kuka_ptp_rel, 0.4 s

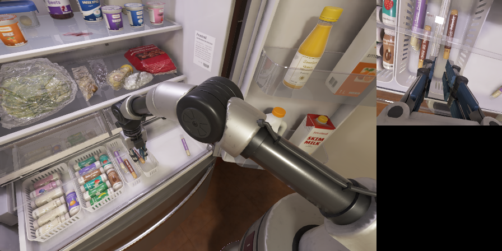R joints 30 70 55 1 55 14, 585 -312 89, 1 1 -100, -69 -72 -2, 23. Torso joints 123. Camera 348 80 706, 6 -70 -71, -99 -13 4

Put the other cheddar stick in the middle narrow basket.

PTP_REL {A1 -8.29, A2 1.33, A3 -2.47, A4 -8.92, A5 5.36, A6 14.13}
